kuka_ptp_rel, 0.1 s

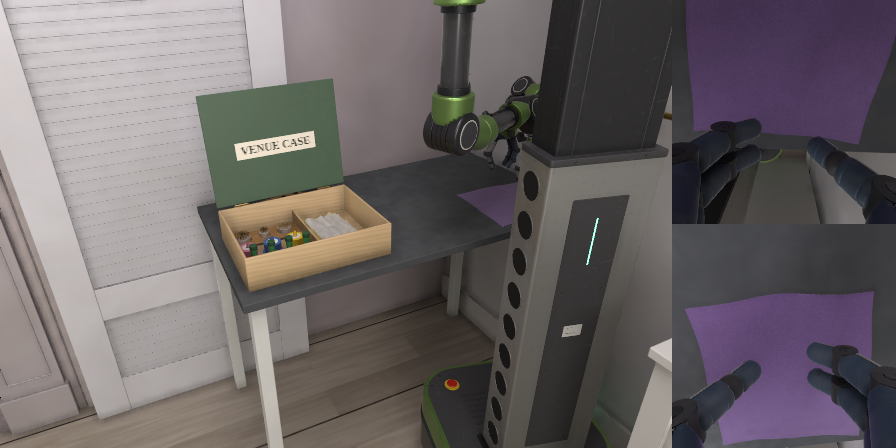R joints -9 0 93 40 -94 90, 441 -92 108, 0 0 -100, 21 -98 0, 36, tips 0 -27 146, 12 26 147, -12 26 147. L joints -56 -7 100 17 -57 152, 285 -124 109, 0 1 -100, 20 -98 -1, 36, tips 0 27 145, 12 -26 147, -12 -26 147. Torso joints 788. Base. Camera -1005 655 715, 88 -12 -46, -16 -99 -4

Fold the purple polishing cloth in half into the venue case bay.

R: PTP_REL {A1 -0.13, A2 0.33, A3 -2.88, A4 0.06, A5 2.13, A6 -1.35}
R: GRIP(35.9)
L: PTP_REL {A1 0.01, A2 0.27, A3 -2.77, A4 0.67, A5 2.36, A6 -1.07}
L: GRIP(36.0)
